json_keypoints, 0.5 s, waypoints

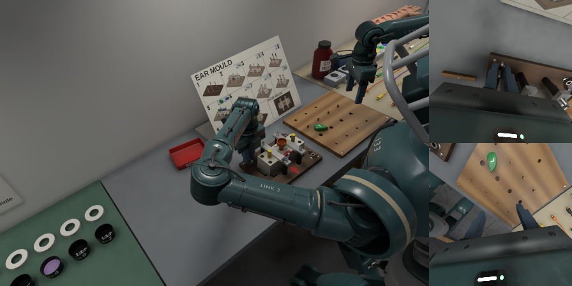R 352 -228 144, 0 0 -100, 83 -56 0, 66. L 457 162 26, 0 -2 -100, 0 -100 2, 14. Base. Camera -76 621 751, 63 -39 -67, -60 -79 -10
{"right": {"points": [352.0, -227.2, 263.7, 316.3, -203.7, 143.5, 388.1, -251.9, 143.9]}, "left": {"points": [457.3, 163.7, 145.5, 457.4, 144.9, 25.8, 457.4, 178.8, 25.3]}, "base": [0.0, 0.0, 0.000]}

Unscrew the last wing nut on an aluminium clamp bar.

{"right": {"points": [351.9, -227.2, 263.8, 316.2, -203.7, 143.6, 388.0, -251.9, 144.0]}, "left": {"points": [455.2, 162.7, 195.7, 455.4, 143.8, 76.0, 455.3, 177.7, 75.5]}, "base": [0.0, -0.2, -0.001]}
